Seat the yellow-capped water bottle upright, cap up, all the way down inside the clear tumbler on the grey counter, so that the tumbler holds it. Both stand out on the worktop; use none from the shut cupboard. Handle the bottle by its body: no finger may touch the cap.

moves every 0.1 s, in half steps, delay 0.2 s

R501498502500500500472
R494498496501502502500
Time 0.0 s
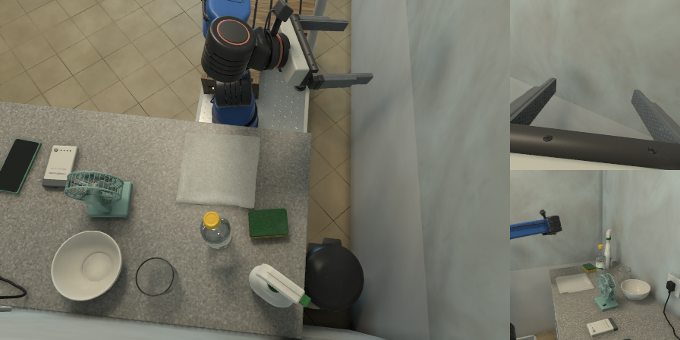C570 R556643370593529525526500403128

R484500487502504506500
R467502473505510511500
R450504458508516518500
R431506445511526526500
R418508435514534533500
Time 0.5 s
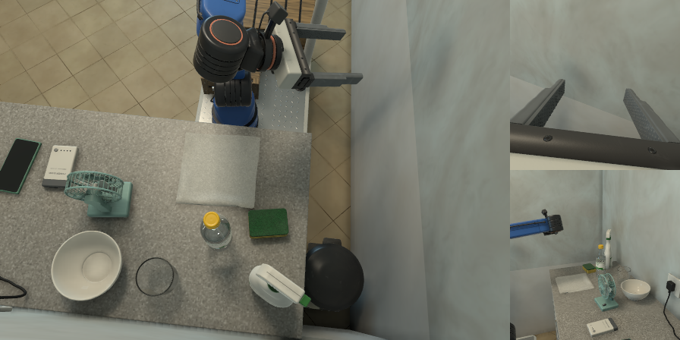C570 R549644365592534520519505402100

R409510430516542537500
R405510425516548539500
R405510423516554537500
R405510423514558538500
R403510424513562536500
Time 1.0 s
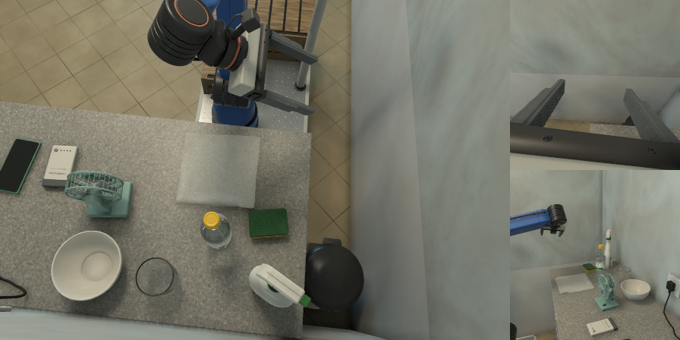C570 R529647348582557498485518403100

R401508425510564533500
R400508423506564530500
R403508424503564527500
R405510423501562523500
R410512425498560520500
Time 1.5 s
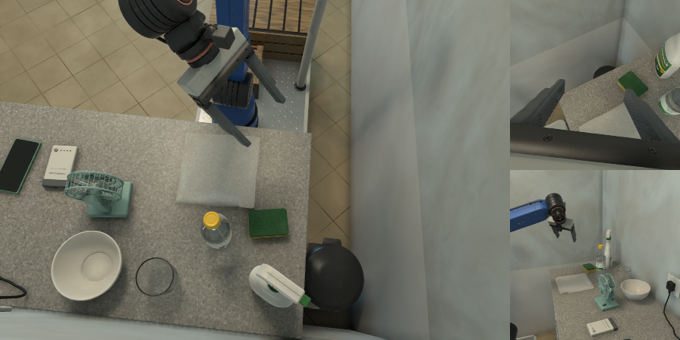C570 R502650327552578465430515430100

R415520423497556519500
R425526425494550516500
R437534429493540514500
R456540436493532509500
R476538449494520507500
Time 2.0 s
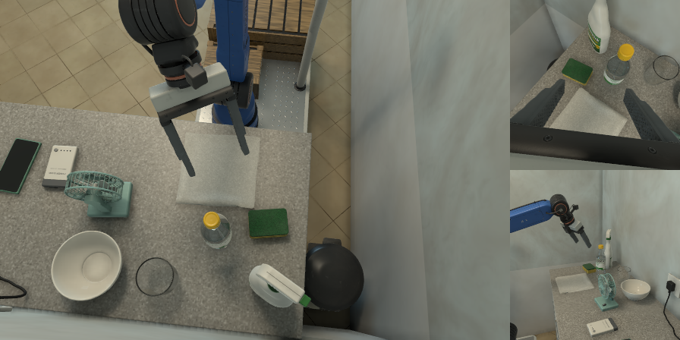C570 R482656308521582448406503467100

R492530466
R500516485
hold
R503498501
hold
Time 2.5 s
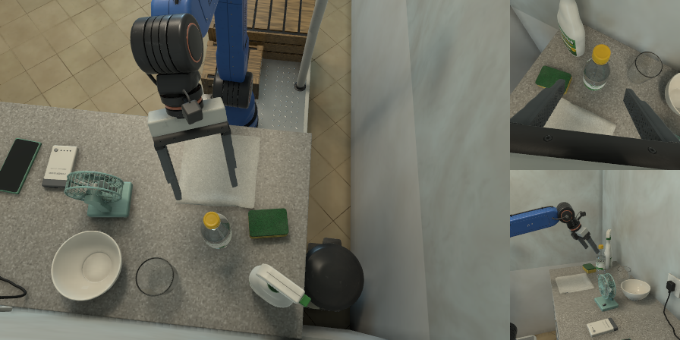C570 R479663300514582444403500475100

hold
hold
hold
R503494503
R503492503
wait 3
